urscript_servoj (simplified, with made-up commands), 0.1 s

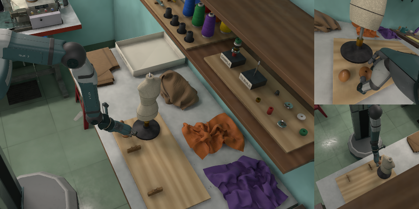R joints 5 96 82 -41 36, 593 -11 23, 22 34 -91, 84 -54 1, 31, tips 16 15 107, 16 78 107, 6 44 75. Torso joints 968. Camera 410 -994 1317, 22 65 -73, 97 -25 7
servoj([0.0807, 1.6725, 1.4307, -0.7188, 0.6322])
rq_move(174)
set_thumb([0.016, 0.015, 0.107])
set_index([0.016, 0.078, 0.107])
set_middle([0.006, 0.044, 0.075])
set_torso([0.968])

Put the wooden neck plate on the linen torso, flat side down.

servoj([0.0814, 1.7119, 1.3852, -0.7143, 0.6317])
set_index([0.016, 0.078, 0.108])
